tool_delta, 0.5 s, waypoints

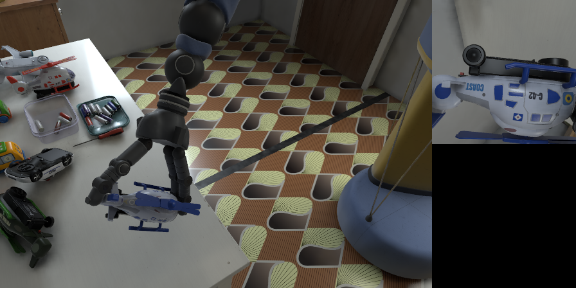R -128 486 329, -28 65 -70, 64 67 37, 152, tips 0 -98 173, 15 97 174, -15 93 176. Camera 1378, 1 71 71, 100 -2 0

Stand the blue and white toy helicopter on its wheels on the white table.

R498517505493466547500t500518507i500484506m500486505
